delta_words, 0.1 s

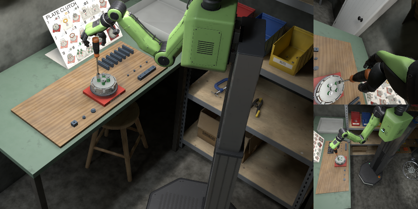R -234 1154 1607, -1 96 27, -100 0 -3, 52, tips 15 13 124, 24 80 125, 6 81 125, -10 41 66. Base. Camera 2317, 3 69 73, 100 -4 0

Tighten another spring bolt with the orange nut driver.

R right 1 down 1 near 1 tipaway 6 ccw 8 tipleft 1t500500500i500500500m500500500r500500500 B500500500
